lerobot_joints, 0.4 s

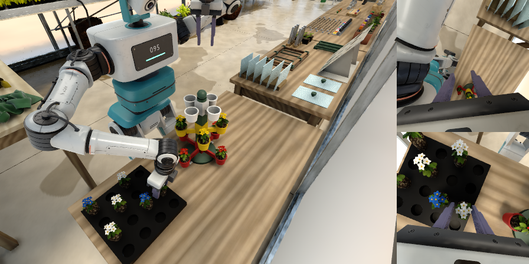R joints 87 48 -107 94 -86 82 -149, 416 -281 57, -23 -6 -97, -26 97 0, 53. L joints 132 67 -73 132 -35 115 -158, 200 260 408, 0 0 -100, 86 51 0, 50. Torso joints 324. Base. Camera 787 -501 749, -46 56 -69, 77 64 0
{"right_j1.pos": 86.6, "right_j2.pos": 48.2, "right_j3.pos": -107.2, "right_j4.pos": 94.4, "right_j5.pos": -86.5, "right_j6.pos": 82.5, "right_j7.pos": -149.4, "right_grip.pos": 41, "left_j1.pos": 132.1, "left_j2.pos": 67.2, "left_j3.pos": -72.5, "left_j4.pos": 132.4, "left_j5.pos": -35.1, "left_j6.pos": 115.2, "left_j7.pos": -157.8, "left_grip.pos": 39, "t1.pos": 323.8, "forward.pos": 0.0, "left.pos": 0.0, "turn_left.pos": 0.0}

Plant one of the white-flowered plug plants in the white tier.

{"right_j1.pos": 86.4, "right_j2.pos": 48.3, "right_j3.pos": -107.0, "right_j4.pos": 94.6, "right_j5.pos": -86.7, "right_j6.pos": 82.5, "right_j7.pos": -149.7, "right_grip.pos": 38, "left_j1.pos": 132.1, "left_j2.pos": 67.2, "left_j3.pos": -72.5, "left_j4.pos": 132.4, "left_j5.pos": -35.1, "left_j6.pos": 115.2, "left_j7.pos": -157.8, "left_grip.pos": 39, "t1.pos": 323.6, "forward.pos": -0.2, "left.pos": 0.0, "turn_left.pos": 0.0}
